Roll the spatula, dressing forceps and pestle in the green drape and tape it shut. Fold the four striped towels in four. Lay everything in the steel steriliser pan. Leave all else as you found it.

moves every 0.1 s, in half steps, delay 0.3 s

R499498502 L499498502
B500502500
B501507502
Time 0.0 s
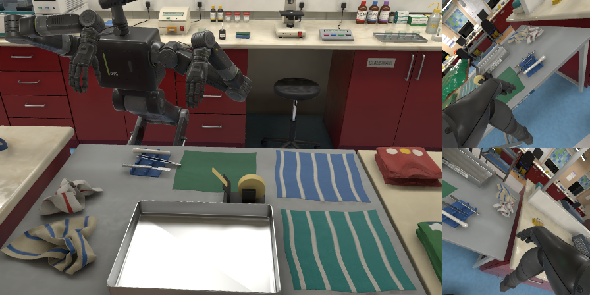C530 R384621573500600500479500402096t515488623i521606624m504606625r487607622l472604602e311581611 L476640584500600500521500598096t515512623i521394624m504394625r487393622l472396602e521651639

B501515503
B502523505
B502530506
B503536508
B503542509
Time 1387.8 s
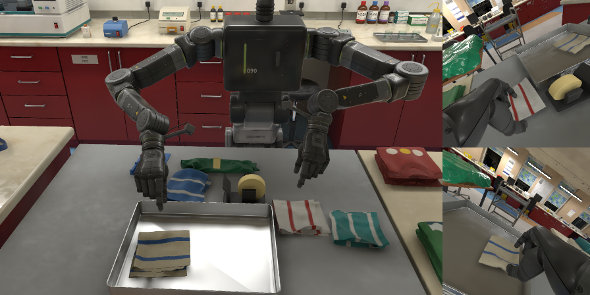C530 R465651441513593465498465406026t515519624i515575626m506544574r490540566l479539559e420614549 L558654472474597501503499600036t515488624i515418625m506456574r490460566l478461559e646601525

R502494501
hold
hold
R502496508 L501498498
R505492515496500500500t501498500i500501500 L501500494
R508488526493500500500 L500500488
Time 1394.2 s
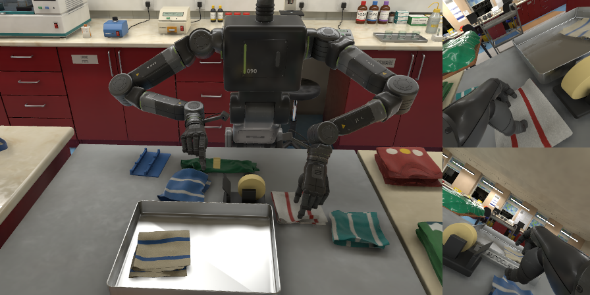C530 R489650485512570430498429429037t515511624i515582626m506544574r490540566l479539559e414628575 L559674464474596500503501600036t515488624i514418626m506456574r490460566l478461559e642613525

L505504551m500500497r500500497
L505502551t500499500i500502500m500500497r500500497l500500498
L505502551t500501501i500500501m500500497l500499498
L502502552r500499499
L502504552i499500500m500500501r500499500l500499500
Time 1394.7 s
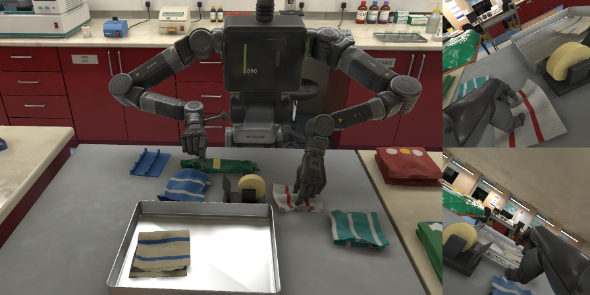C530 R489650485512570430498429429037t515511624i515582626m506544574r490540566l479539559e414628575 L560674477474597500502500600017t516474623i516428624m507456570r490460562l479461556e647615530

L505504551i499502500r500500502l500500501
L505504551m500500503l500501502
L505504551i500501500r500500502
L504504549t499500500m500500502r500500502l500500502
L503504543
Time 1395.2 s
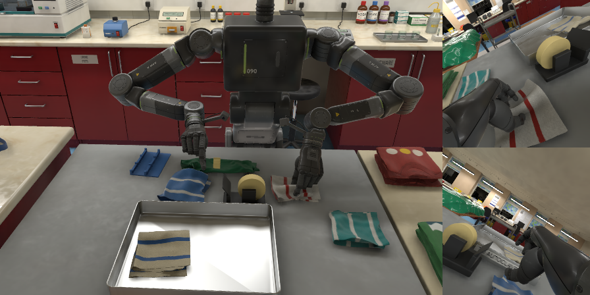C530 R489650485512570430498429429037t515511624i515582626m506544574r490540566l479539559e414628575 L560674489474596500502501600018t516475624i515427625m507456569r490459562l479460555e651617534

L502504533m500500501
L501504526m500500501
L503504518r500500501
L503504511l501501501
Lm500500501
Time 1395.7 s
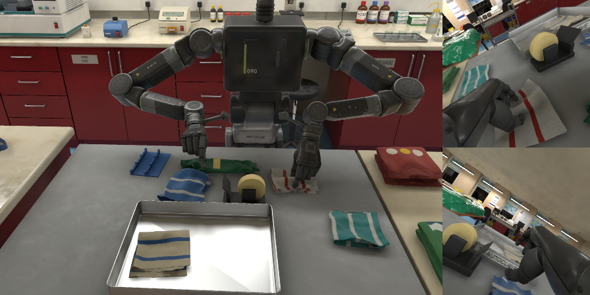C530 R489650485512570430498429429037t515511624i515582626m506544574r490540566l479539559e414628575 L561674499474596500502501600018t515474624i515427625m507457572r490459564l478460558e652619537

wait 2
Lt500502500i500501500
Lt500507501i500496500m500500501r500500501
Lt500508501l500500501
Lt500513500i500491500
Lt500507500i500496500
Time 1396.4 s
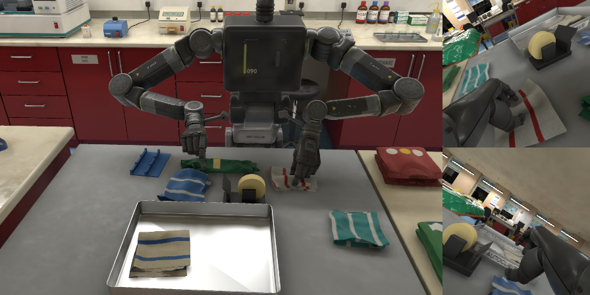C530 R489650485512570430498429429037t515511624i515582626m506544574r490540566l479539559e414628575 L561674500474596500503500600020t515476624i515426625m507457573r490460565l479461559e653619537

L503504499502500497500t499510500i499492500
Lt499506500i499496500
Lt499507499i499493500
L502502501
Lt499504500
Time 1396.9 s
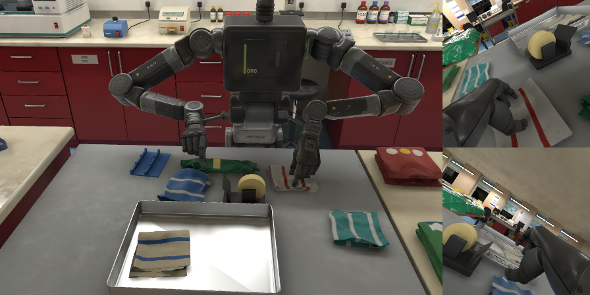C530 R489650485512570430498429429037t515511624i515582626m506544574r490540566l479539559e414628575 L561674501475597501503500600036t515489624i515419625m507457574r490460566l479461560e652619537

Lt500501500i500496500
Lt500498500
Lt501497500
Lt500495500i500504500
Lt500491500i500509500m500500498r500500498l500499498
L501502498t500490500i500511500m500500497r500500497l501500497
L499502497m500500497l501500497 B499501500
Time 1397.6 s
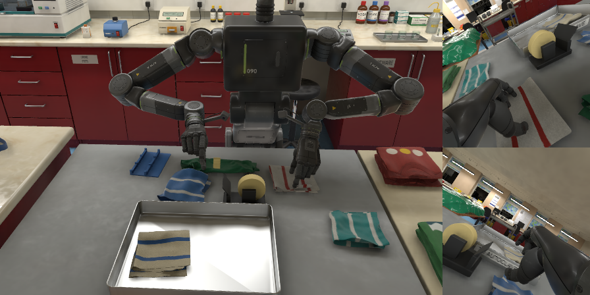C530 R489650485512570430498429429037t515511624i515582626m506544574r490540566l479539559e414628575 L561674501475597501503500600041t515491624i515415625m507457574r490460566l479461560e652619537

L498504496i500506500m500500497r500500497l500500498 B498502500
L495504497502500501500m500500497r500500497l500500498 B497503500
L494504494r499499498l500499498 B496503500
L492504493t500499500l500499499 B495504500
L491504492m500500501r500500501l500500501 B495505500
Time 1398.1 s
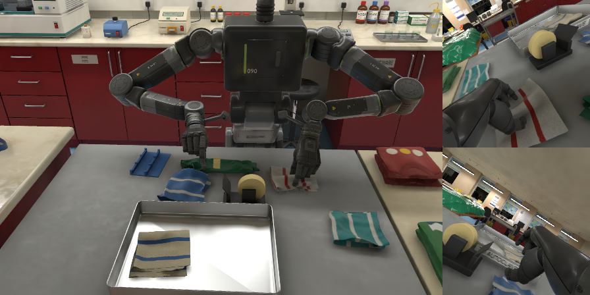C530 R489650486512570430498429429037t515511624i515582626m506544574r490540566l479539559e415628576 L561674500475597501503500600025t515481624i515425625m507457569r491460561l479461556e653619537

L490504490m500500502r500500502 B494505500
L489504487m500500503r500500502l500501502 B493506500
L486504485r500500502 B493507500
L485504487m500500502l500500502 B492507500
L484504484i500501500 B491507500
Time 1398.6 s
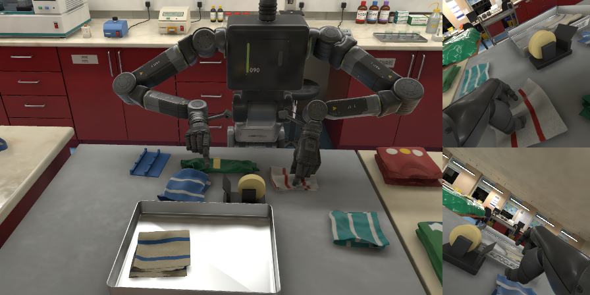C530 R492650489512570430498429429037t515511624i515582626m506544574r490540566l479539559e417628578 L561674500474597501503500600024t515481624i515426625m507457570r490459562l479460556e653619538

L482504483r500500501 B491508500
L480504482 B491509500
L480504479m500500501 B490509500
L478504478t500501500 B489510500
L478504478r500500501e474496481 B489510500
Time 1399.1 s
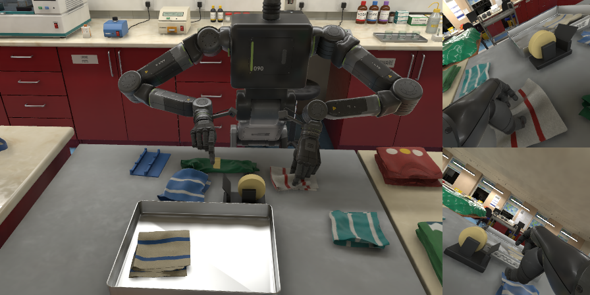C530 R496650493512570430498429429037t515511624i515582626m506544574r490540566l479539559e421628582 L561674501475597501502500600024t515480624i515426625m507457572r490459564l478461558e653620539

L478504478 B488510500
L477504475 B488510500
L476504477 B488511500
L475504476 B488511500
L476504474 B487511500
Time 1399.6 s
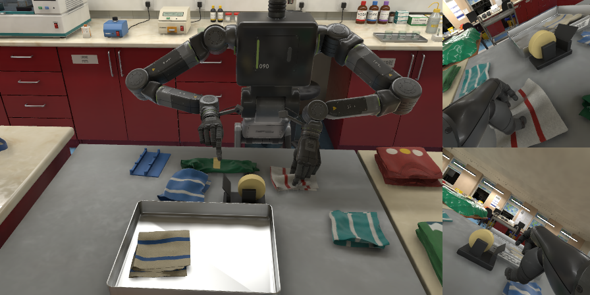C530 R501650499512570430498429429037t515511624i515582626m506544574r490540566l479539559e427628588 L561674501474597501503500600025t515481624i515426625m507457573r490459565l478461558e652620540

L474504473 B487512500
L475504476 B487512500
L476504474 B487512500
L476504474 B487511500
L476504474 B487511500
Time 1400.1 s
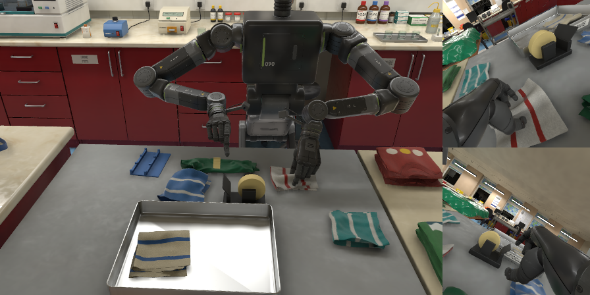C530 R508650506512570430498429429037t515511624i515582626m506544574r490540566l479539559e433628595 L561674501475597501502500600025t515481624i515426625m507457573r490459565l478461558e652620543

L476504474 B488511500
L476504474 B488511500
L477504475e468494484 B488511500
L476504477 B488511500
L476504477 B488510500
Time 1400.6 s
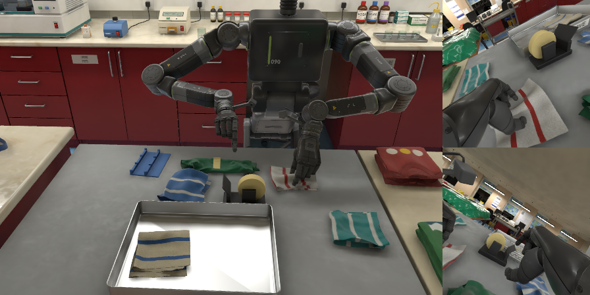C530 R515650513512570430498429429037t515511624i515582626m506544574r490540566l479539559e440628603 L561674501474597501502500600025t516481624i515427625m507457573r490459565l478461558e651621547

L478504478 B489510501
L478504478 B489510500
L480504479 B490509500
L481504480 B490509500
L482504483 B491508500
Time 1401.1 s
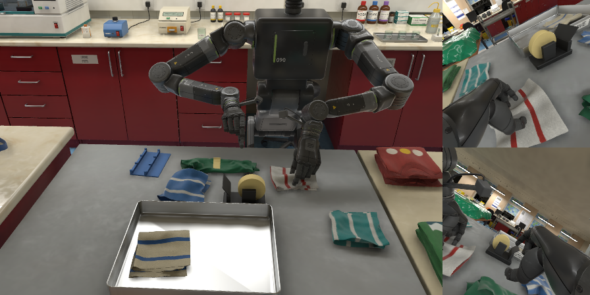C530 R520650519512570430498429429037t515511624i515582626m506544574r490540566l479539559e445628608 L561674501474597501502500600025t515481624i515426625m507457573r490459565l478461558e650620549

L484504484 B491508500
L484504484 B492507500
L487504486 B493507500
L488504489 B493506500
L488504489 B494505500
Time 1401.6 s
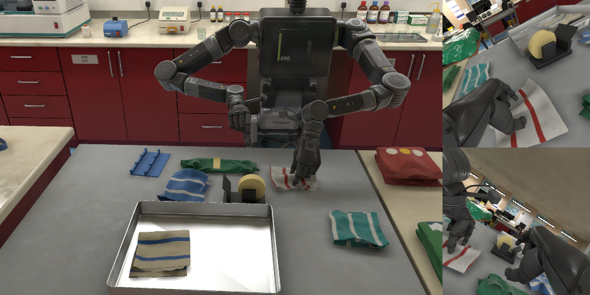C530 R525650524512570430498429429037t515511624i515582626m506544574r490540566l479539559e451628614 L561674501474597501502500600025t515481624i515426625m507457573r490459565l478461558e649620553

L490504490 B495504500
L492504491 B495504500
L494504494 B496504500
L495504497 B497503500
L497504498
